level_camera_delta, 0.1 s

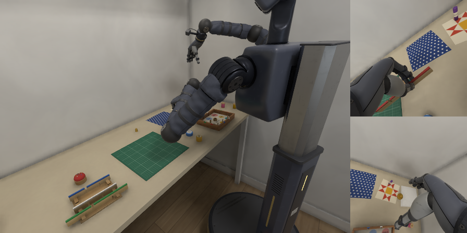R 110 140 1149, 0 100 0, -46 0 89, 96, tips 15 -12 123, 21 106 124, 4 106 125, -13 107 122, -28 104 102. L 0 422 967, -3 100 2, 83 4 -56, 0, tips 15 -39 125, 24 -55 126, 6 -53 125, -11 -43 56, -22 -42 51. Base. Camera 542, -3 42 91, 100 6 0

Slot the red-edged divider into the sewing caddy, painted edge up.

R500500500 L545500522500503500499t499487495i499506498m500508496r500500500l500500500 B500500500
